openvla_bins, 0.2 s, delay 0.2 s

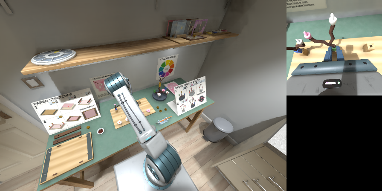R -152 97 982, -34 3 94, 89 -31 33, 14. Camera 812, 0 -73 -69

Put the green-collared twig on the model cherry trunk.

130 112 115 128 128 128 0
